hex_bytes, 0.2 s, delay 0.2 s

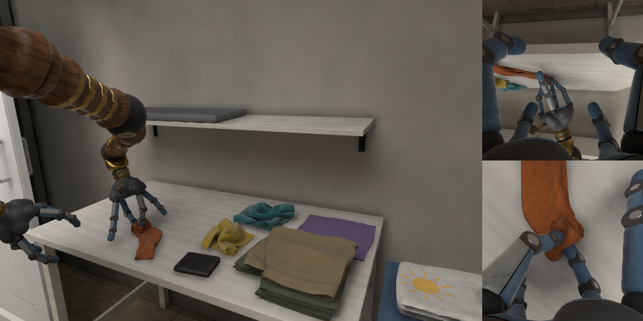R -391 514 1095, 30 93 -20, -77 36 52, 4, tips 0 -12 181, 122 0 175, 0 12 180, -118 0 176. L -598 468 922, 45 71 54, -84 54 0, 140, tips 0 80 179, 80 0 179, 0 -80 179, -80 0 179. Base. Camera 545, -1 25 97, 100 3 0

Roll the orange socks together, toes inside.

80D7D87AE713812862FFF800800800800800800800800800800800800800800800800800800480800800800800800800800800800800800800800800800
